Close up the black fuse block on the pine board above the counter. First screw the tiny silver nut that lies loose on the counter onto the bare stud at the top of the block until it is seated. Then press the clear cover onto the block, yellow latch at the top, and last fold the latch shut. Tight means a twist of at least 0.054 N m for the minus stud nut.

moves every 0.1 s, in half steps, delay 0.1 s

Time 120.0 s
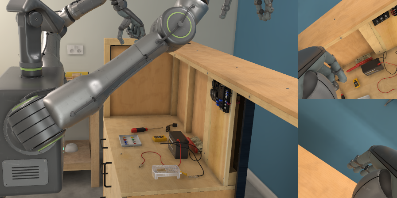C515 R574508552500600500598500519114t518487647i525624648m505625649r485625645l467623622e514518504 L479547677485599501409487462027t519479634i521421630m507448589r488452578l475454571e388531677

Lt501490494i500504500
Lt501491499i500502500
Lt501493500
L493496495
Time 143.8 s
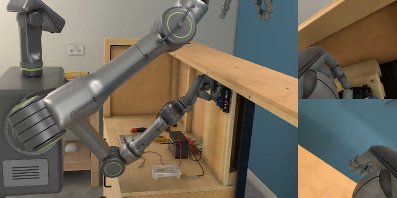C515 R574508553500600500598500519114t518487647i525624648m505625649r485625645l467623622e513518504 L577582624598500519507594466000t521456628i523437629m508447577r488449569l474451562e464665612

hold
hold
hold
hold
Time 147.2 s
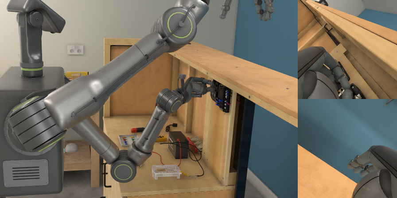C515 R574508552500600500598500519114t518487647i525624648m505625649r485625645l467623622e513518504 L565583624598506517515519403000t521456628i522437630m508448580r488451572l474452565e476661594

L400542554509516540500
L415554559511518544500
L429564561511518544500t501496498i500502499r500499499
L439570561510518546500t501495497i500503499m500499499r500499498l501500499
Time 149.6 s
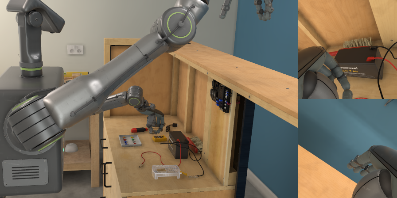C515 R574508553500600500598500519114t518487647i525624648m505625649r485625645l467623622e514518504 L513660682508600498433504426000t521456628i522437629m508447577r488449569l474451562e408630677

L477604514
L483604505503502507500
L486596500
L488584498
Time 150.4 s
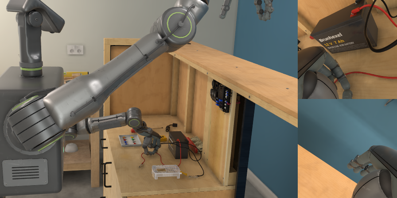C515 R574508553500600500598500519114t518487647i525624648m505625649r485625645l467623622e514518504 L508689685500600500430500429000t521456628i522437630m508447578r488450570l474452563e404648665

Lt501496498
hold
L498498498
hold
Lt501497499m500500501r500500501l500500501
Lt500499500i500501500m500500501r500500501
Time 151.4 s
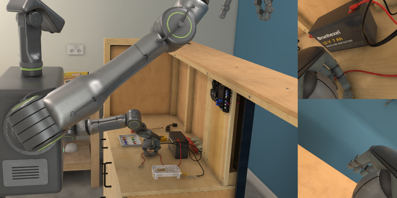C515 R574508553500600500598500519114t518487647i525624648m505625649r485625645l467623622e514518504 L508690685500600500430500428000t521457628i522436630m508448580r488450571l474452564e404649664

Lt500504500i499494500m500500503r500500502l501500502
Lt500507500i499492500r500502504l501502503
Li499491500r500502504l501502504
Lt500503500m499500503r500502504l501502503
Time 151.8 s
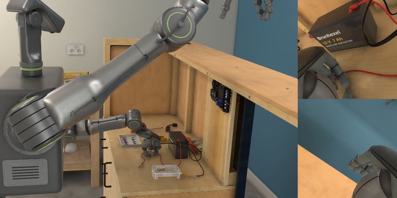C515 R574508553500600500598500519114t518487647i525624648m505625649r485625645l467623622e514518504 L508690685500600500430500428005t521462628i522429630m508448582r488451573l475453566e404649664

Lr500500502l500500502
Lm500501505r500500503l500500502
Ll500500502
Lm500500503r500500502
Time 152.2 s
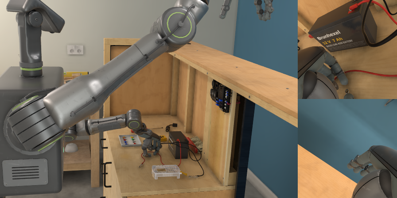C515 R574508553500600500598500519114t518487647i525624648m505625649r485625645l467623622e514518504 L508690685500600500430500428009t521464628i521425630m507448586r488452577l474454569e404649664

hold
Ll500499501
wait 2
L498496498500514500500
L498496498500528500500
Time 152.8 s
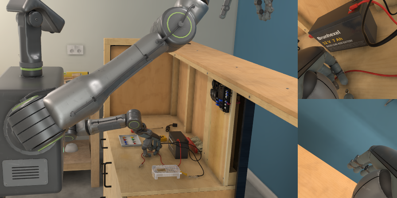C515 R574508553500600500598500519114t518487647i525624648m505625649r485625645l467623622e514518504 L508690685500600500429500429009t521464628i521425630m507448588r488452578l474453571e404649665

L498496500500542500500
L498496500500550500500
L498496500500550500500
L498496498500546498500
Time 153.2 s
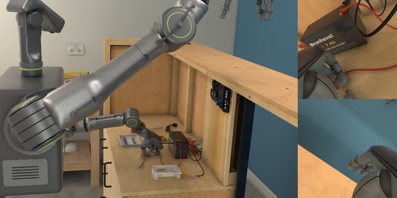C515 R574508553500600500598500519114t518487647i525624648m505625649r485625645l467623622e514518504 L508690685499600500414499449009t521464628i521425630m507448588r488452578l474453571e400644668

L498498498500532498500
L498500498
hold
L498502498
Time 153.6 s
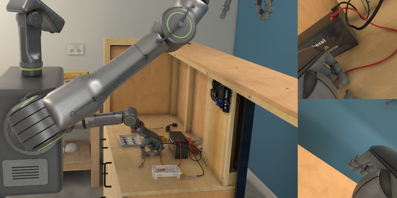C515 R574508553500600500598500519114t518487647i525624648m505625649r485625645l467623622e514518504 L508690685500600500408500462009t521464628i521425630m507448588r488452578l474453571e399642670

hold
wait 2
Lt500499500i500502500
Lt500495500i500505500
Li500505500
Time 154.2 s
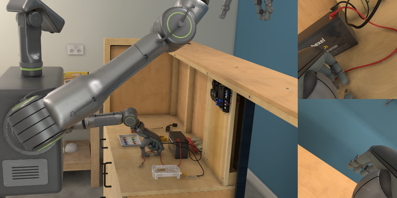C515 R574508553500600500598500519114t518487647i525624648m505625649r485625645l467623622e514518504 L509691685500600500408500462007t521462628i521426630m507448588r488452578l474453571e398642670

Li501505500
Lt500498500i501505500
Lt500498500i501505500
Lt500497500i500505500
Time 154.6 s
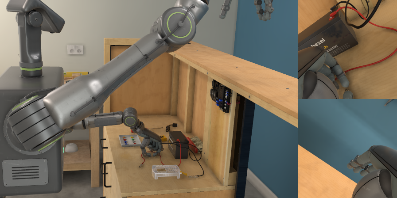C515 R574508553500600500598500519114t518487647i525624648m505625649r485625645l467623622e514518504 L509691685500600500408500462000t521458629i522433630m507448588r488452578l474453571e398642670

Lt500496500i500505500
Lt500496500i500505500
L498498498t500499499i500501499
Lt501497497i501503497m500500498r500500499l501500498
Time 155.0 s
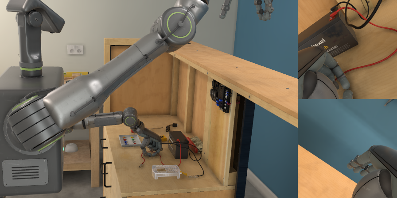C515 R574508552500600500598500519114t518487647i525624648m505625649r485625645l467623622e514518504 L509690685500600500408500462000t520456629i522435631m507448588r488452578l474453571e399642670

Lt501496497i501504497m500500496r500500496l501500497
Li501505498
L498498498m500500496r500500496l501500497
Lm500500496r500500497l501499497
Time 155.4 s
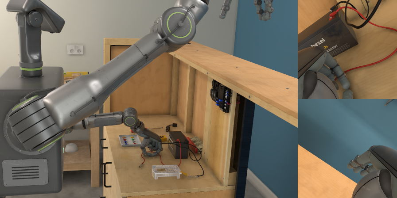C515 R574508553500600500598500519114t518487647i525624648m505625649r485625645l467623622e514518504 L509691685500600500408500462000t521457628i522435630m507448584r489452574l475453568e399642670

L498500498m500500496r500500497
Lm500500496r500500497l500500497
hold
Lm500499497r499499497l500499498
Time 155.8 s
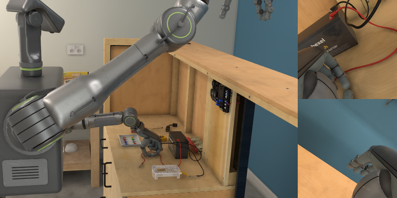C515 R574508553500600500598500519114t518487647i525624648m505625649r485625645l467623622e514518504 L509691685500600500408500462000t521457628i522435630m508448579r489453571l475453564e399642670

hold
hold
L498498498r500498499l500499499
hold
hold
L498500498
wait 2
L498490498
L498484498
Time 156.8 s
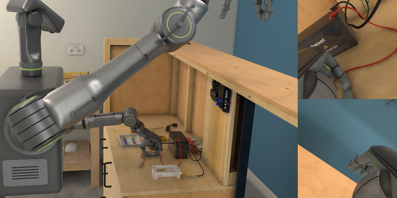C515 R574508553500600500598500519114t518487647i525624648m505625649r485625645l467623622e514518504 L509691685500600500408500462000t521457628i522435630m508447577r488450569l474451562e399642670

L498476498
L498472498
L498472498
L498472498
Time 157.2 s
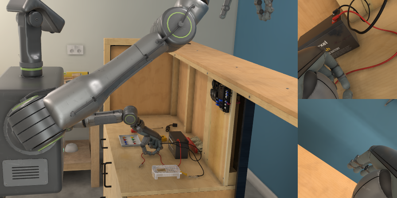C515 R574508553500600500598500519114t518487647i525624648m505625649r485625645l467623622e514518504 L509687685500600500408500462000t521457628i522436631m508447577r488450569l474451562e398640671

hold
hold
hold
hold
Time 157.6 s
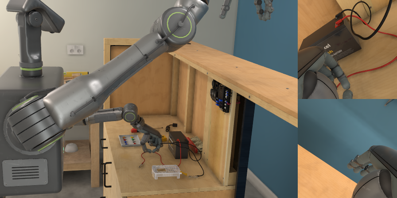C515 R574508553500600500598500519114t518487647i525624648m505625649r485625645l467623622e514518504 L509685685500600500408500462000t521457628i522436631m508447577r488450569l474451562e398638672

L498496500
L498492500
L498476498
L498452498
L500418498
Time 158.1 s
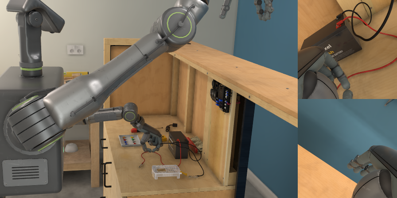C515 R574508553500600500598500519114t518487647i525624648m505625649r485625645l467623622e514518504 L509683685500600500408500462000t521457628i522436631m508447577r488450569l474451562e398636674

L500388498
L501368496498500500500
L502358490497498495500
L507358481494492489500
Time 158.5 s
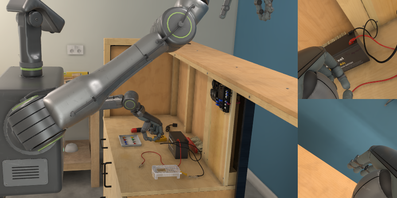C515 R574508553500600500598500519114t518487647i525624648m505625649r485625645l467623622e514518504 L509664685501600500408501461000t521457628i522436631m508447577r488450569l474451562e399621682

L516362468489486480500
L525378458485480471500
L529398450481478466500
L532416445480476462500
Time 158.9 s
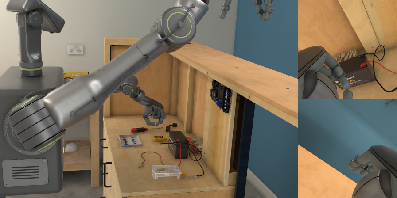C515 R574508552500600500598500519114t518487647i525624648m505625649r485625645l467623622e514518504 L513644679515599494413510452000t521457628i522436631m508447577r488450569l474451562e398604687

L534428443480476462500
L534432443480474460500
L534434443480474460500
L534434443480474460500
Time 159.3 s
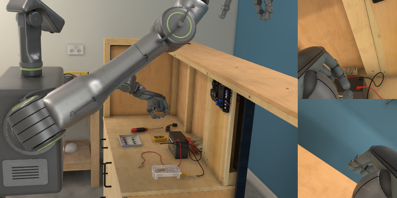C515 R574508553500600500598500519114t518487647i525624648m505625649r485625645l467623622e514518504 L520632670536592487424522439000t521457628i522436631m508447577r488450569l474451562e399603687

L534434443482474460500
L534436441482474460500
L534436441482474460500
L534438441480476460500
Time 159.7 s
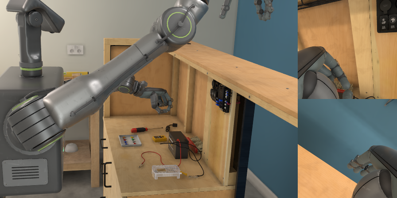C515 R574508553500600500598500519114t518487647i525624648m505625649r485625645l467623622e514518504 L526623662555582485437529428000t521457628i522436631m508447577r488450569l474451562e403610686

L534436441480476460500
L537438439480474460500i501505496
L537438439480474460500
L537438437480474460500
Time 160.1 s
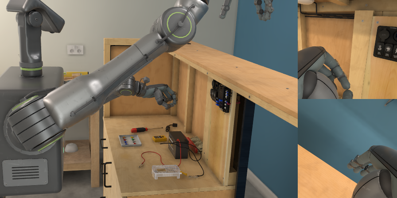C515 R574508553500600500598500519114t518487647i525624648m505625649r485625645l467623622e514518504 L533612653573567486455533417000t521457628i522436630m508447577r488450569l474451562e415626679

L537438437482474460500
L537438437482474462500
L539438438482474462500
L539440438482474462500t500495498i500504499
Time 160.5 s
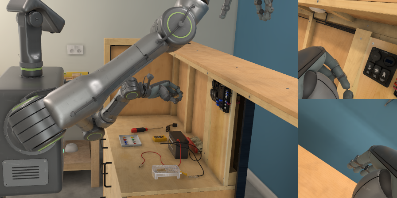C515 R574508553500600500598500519114t518487647i525624648m505625649r485625645l467623622e514518504 L541601643589546493477530408000t521457629i523436629m508447577r488450569l474451562e442649657

L541440438482474460500
L545442439482474460500
L549446439482474460500
L556450443482474462500
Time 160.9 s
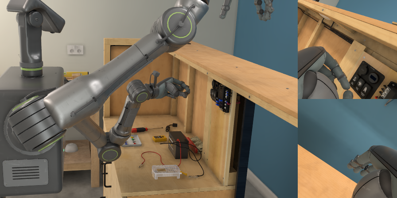C515 R574508553500600500598500519114t518487647i525624648m505625649r485625645l467623622e513518504 L548590634597525502496523403000t521457629i522436630m508447577r488450569l474451562e462660627

L564456444484476465500
L570464449485478469500
L571472453489480472500
L565478462490484476500
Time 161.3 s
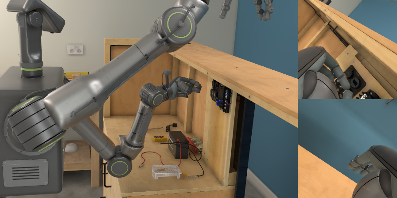C515 R574508552500600500598500519114t518487647i525624648m505625649r485625645l467623622e513518504 L558584628599510511510514402000t521457629i522436630m508447577r488450569l474451562e472662606

L556482469493488481500
L536488478496492487500
L518492487
hold
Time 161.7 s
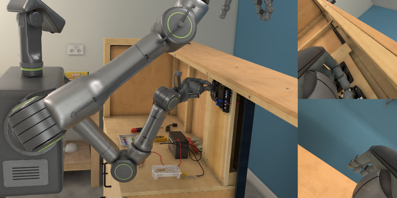C515 R574508552500600500598500519114t518487647i525624648m505625649r485625645l467623622e513518504 L567581623598501518518509402000t521457629i522436630m508447577r488450569l474451562e478659590

hold
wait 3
L498498500
hold
hold
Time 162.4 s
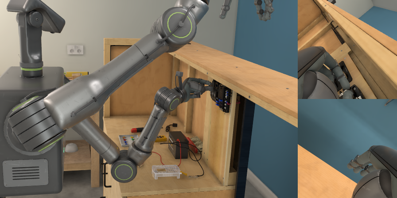C515 R574508552500600500598500519114t518487647i525624648m505625649r485625645l467623622e513518504 L567581623598500518518509402000t521457629i522436630m508447577r488450569l474451562e478659590

hold
hold
L512498500498506500500
L526498502498512500500t501494497i501503499
L540498505500516500500
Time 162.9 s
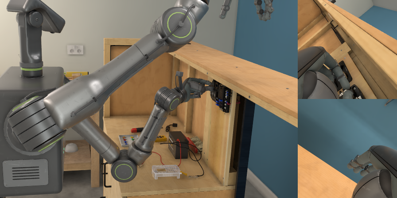C515 R574508552500600500598500519114t518487647i525624648m505625649r485625645l467623622e513518504 L569581623599500516516508402000t521457629i522436630m508447577r488450569l474451562e479659592

L541498507500516502500
L535498506
L526498504
L516498503500504500500
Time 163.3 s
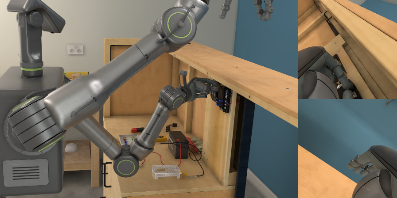C515 R574508553500600500598500519114t518487647i525624648m505625649r485625645l467623622e513518504 L575582625600501509509508401000t521457629i523436631m508447577r488450569l474451562e480657599

L508498499
L504498501
hold
L500498500i500504497
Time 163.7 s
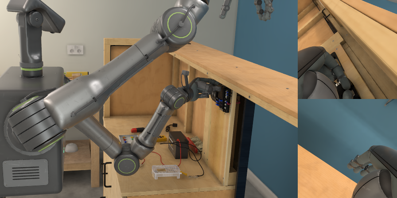C515 R574508552500600500598500519114t518487647i525624648m505625649r485625645l467623622e513518504 L576582625600501508508508401000t521457629i523436630m508447577r488450569l474451562e480656600

hold
hold
L498498498516498503500t501495497i501504498
L498498498532498505500
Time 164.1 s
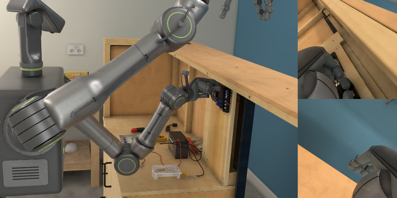C515 R574508552500600500598500519114t518487647i525624648m505625649r485625645l467623622e513518504 L577582625600501508508509401000t521457629i522436630m508447577r488450569l474451562e480656600

L498498498545498508500
L498496498549498508500
L498496498549498508500
L499496496549498508500
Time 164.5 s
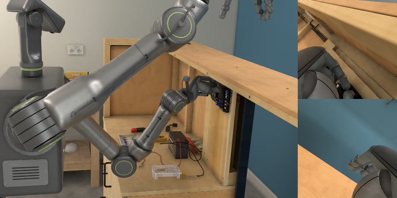C515 R574508553500600500598500519114t518487647i525624648m505625649r485625645l467623622e513518504 L577582625599503510508534406000t521458629i523436630m508447577r488450569l474451562e476659600

L499496496551498509500
L499496496551498509500
L499496496551500509500
L499498496549500508500
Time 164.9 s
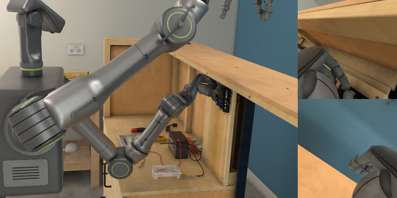C515 R574508553500600500598500519114t518487647i525624648m505625649r485625645l467623622e513518504 L577581625599506512507559420000t521457629i523436630m508447577r488450569l474451562e472662603

L499498496550500506500
L499498496550500506500
L499498496550500506500
L499498496549500508500
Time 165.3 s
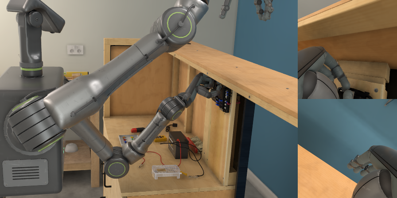C515 R574508553500600500598500519114t518487647i525624648m505625649r485625645l467623622e513518504 L577581625599506514504579439000t522457629i523436630m508447577r488450569l474451562e468664608

L497498495549500508500
L497498495547500508500
L497498495535500506500
hold
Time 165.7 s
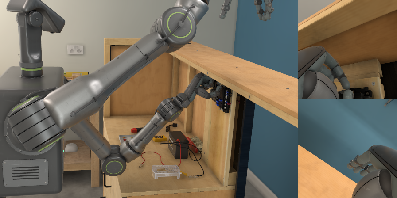C515 R574508553500600500598500519114t518487647i525624648m505625649r485625645l467623622e513518504 L577581624598507516500592462000t522457629i522436630m508447577r488450569l474451562e465664614

Lt499495498
hold
hold
L498498498t499497498i501503498
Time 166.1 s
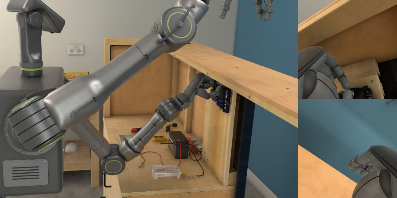C515 R574508552500600500598500519114t518487647i525624648m505625649r485625645l467623622e513518504 L577581624598507517499594465000t521457629i522435630m508447577r488450569l474451562e464664615

L496498497m500500501r500500501l500501501
L492498497m500500502
Li500504498r500500502
hold
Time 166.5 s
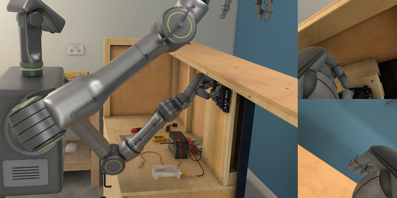C515 R574508553500600500598500519114t518487647i525624648m505625649r485625645l467623622e513518504 L576582624598507516499594465000t520455627i523435630m508447578r488450570l474452563e464664615

Lt501498499
L495496495t501497499i500502499r500500499l501500500
L497496495i500502499m500500499l501500499
Lr499500498
Lm500500498l500499499
L492498497m500500499
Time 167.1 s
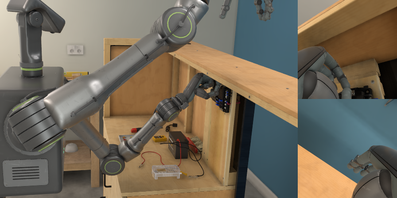C515 R574508553500600500598500519114t518487647i525624648m505625649r485625645l467623622e513518504 L576582624598507516499594465000t521453627i523439629m508447578r488450569l474451562e464664615

L479498494t500505501i499495500m500500502r500500502l501500502
L465500492502500502500t499513501i498484501m500503505r500501505l501503504
L452506494507504507500t499515500i497480501m500500507l500502505
L446516497514508515500t499514501i498484501m500500505l500501503
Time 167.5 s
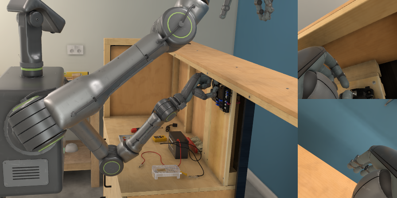C515 R574508553500600500598500519114t518487647i525624648m505625649r485625645l467623622e513518504 L572582624598508516498594465008t520463627i521425629m508449582r488451573l474453566e461666616

L447528503520512524500i499492500m500499507r500500502l500500502
L450534506524516528500r500500502l501500502
L456538509525516531500t500501500r500500502
L460536507526516529500r500500502l501500502
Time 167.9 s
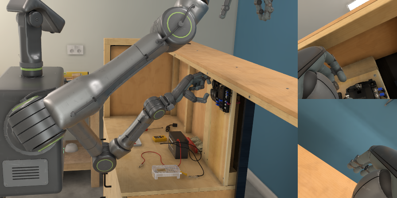C515 R574508553500600500598500519114t518487647i525624648m505625649r485625645l467623622e513518504 L564588625597520511483596477020t520471628i520417630m508448588r488451575l474453568e451666628

L469528505520514524500r500500502l500500502
L476520500515510519500r500500502
L486510498508506512500r500501502
Ll501500501
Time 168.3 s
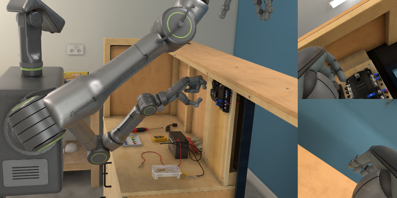C515 R574508553500600500598500519114t518487647i525624648m505625649r485625645l467623622e513518504 L560593625595530507471595488020t520471628i520417630m508448589r488451578l474453570e445663639

hold
hold
hold
Lt500501503i500498504m500500502
Lt501509512i499488514m499498518r500502506l500501502
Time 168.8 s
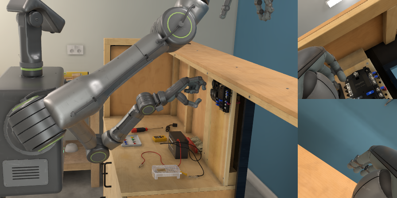C515 R574508553500600500598500519114t518487647i525624648m505625649r485625645l467623622e513518504 L559593625595531507470595488021t520471629i520417630m508448589r488452579l475453571e444662640

Lt502524519i501472519m497478545r499494537l502505519
Lt500534516i503464513m497450555r496467561l498483549
Lt498532507i505476505m498439540r494425557l492442554
Lt497519500i505490501m500453516r495436532l491426532
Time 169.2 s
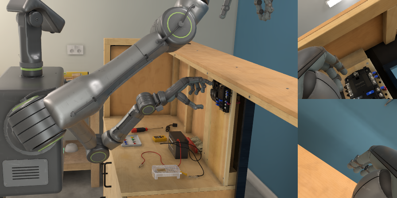C515 R574508553500600500598500519114t518487647i525624648m505625649r485625645l467623622e513518504 L559593625595531507470595488094t520504648i522380649m504405647r483423640l473439620e444662640

Lt498508499i503496500m500471503r501455505l492443505
Lt499503499m500486500r503483497l499472493
Li500498499l500489496
Ll501495497
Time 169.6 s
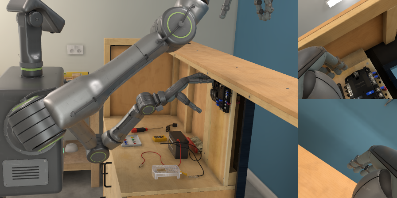C515 R574508553500600500598500519114t518487647i525624648m505625649r485625645l467623622e513518504 L559593625595531507470595488114t518512647i525377649m505377649r485377645l466380624e444662640

hold
hold
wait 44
L514498502
L532498505
